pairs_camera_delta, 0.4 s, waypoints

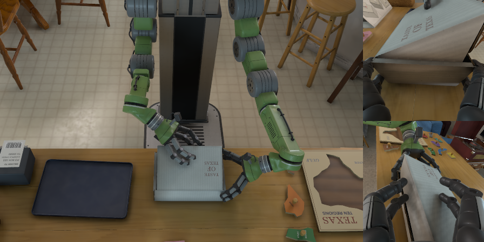R 38 107 1309, 76 64 12, -31 52 -80, 60, tips 18 -38 146, 18 38 146, -18 39 147, -18 -39 146. L 136 193 1353, -92 28 29, -4 -79 62, 126, tips 18 88 137, 18 -89 136, -18 -86 139, -18 84 140. Base. Camera 1216, 4 -62 -78

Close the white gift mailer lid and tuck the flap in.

R: position x=+0 y=+2 z=+20 rotation rx=+14.1 ry=+0.1 rz=+0.7 grip=+1 thumb thumb_x=+0 thumb_y=-1 thumb_z=-1 index index_x=+0 index_y=+0 index_z=+0 middle middle_x=+0 middle_y=-3 middle_z=+0 ring ring_x=+0 ring_y=+6 ring_z=-1 | L: position x=-1 y=+1 z=+0 rotation rx=+0.0 ry=+0.1 rz=-0.1 thumb thumb_x=+0 thumb_y=-4 thumb_z=+2 index index_x=+0 index_y=+8 index_z=+4 middle middle_x=+0 middle_y=+9 middle_z=+4 ring ring_x=+0 ring_y=-5 ring_z=+2 | base forward=+0 left=+0 turn_left=+0.0
